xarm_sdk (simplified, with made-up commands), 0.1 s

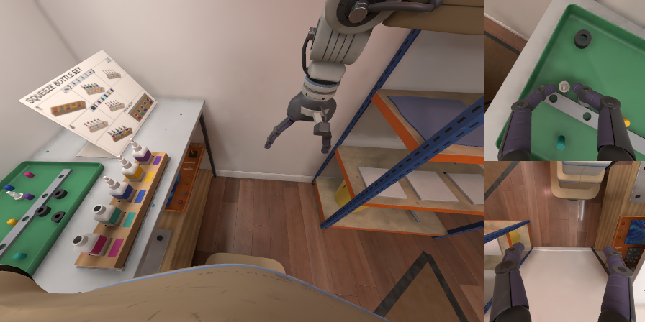R 397 -100 1067, 0 0 -100, 0 100 0, 126, tips 0 -74 146, 0 74 147. L 38 736 895, -23 33 -91, 82 57 0, 25, tips 0 21 146, 0 -21 146. Base. Camera 95 11 1376, 61 7 -79, 11 -99 0
right.set_servo_cartesian([397.1, -99.7, 1066.6, -179.9, -0.1, 180.0])
right.set_gripper_position(850)
right.move_thumb(0.0, -74.4, 146.1)
right.move_index(0.0, 73.7, 146.7)
left.set_servo_cartesian([37.8, 736.0, 895.3, 179.9, -24.0, 124.6])
left.set_gripper_position(168)
left.move_thumb(0.0, 20.9, 146.2)
left.move_index(0.0, -20.6, 146.5)
base.move(0.0, 0.0, 0.0)

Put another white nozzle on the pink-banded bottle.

right.set_servo_cartesian([397.2, -99.6, 1066.9, -179.9, 0.0, 180.0])
right.move_index(0.0, 73.6, 146.8)
left.set_servo_cartesian([36.8, 737.0, 877.4, 179.9, -24.1, 124.6])
left.set_gripper_position(127)
left.move_thumb(0.0, 15.9, 146.2)
left.move_index(0.0, -15.6, 146.5)
base.move(-0.1, 0.1, 0.0)
